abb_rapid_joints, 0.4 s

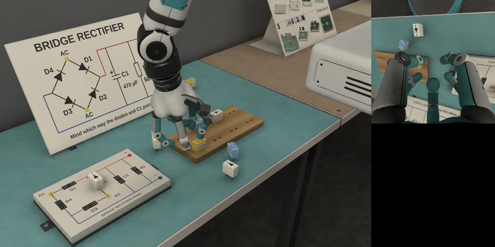R joints -35 51 107 -20 34 16, 447 213 118, -4 -27 -96, 79 58 -20, 45, tips 0 -37 146, 35 -11 147, 21 27 147, 12 -17 93, -33 -11 147. Torso joints 863. Camera -124 735 632, 62 -58 -53, -67 -74 1
MoveAbsJ [-35.0,50.8,107.5,-20.0,34.3,15.6], vmax, fine, tool0;
g_MoveTo 45.4;
Set_thumb [0.0,-36.8,146.3];
Set_index [35.0,-11.3,147.0];
Set_middle [20.9,27.3,147.0];
Set_ring [12.3,-17.0,93.0];
Set_little [-32.6,-11.1,146.6];
Set_torso [862.5];

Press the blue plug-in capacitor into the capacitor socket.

MoveAbsJ [-24.3,48.1,119.4,-24.5,24.4,-30.9], vmax, fine, tool0;
g_MoveTo 45.9;
Set_thumb [0.0,-36.0,146.4];
Set_index [35.6,-11.1,147.0];
Set_middle [21.6,27.4,147.0];
Set_ring [12.4,-17.1,93.0];
Set_little [-32.7,-11.1,146.7];
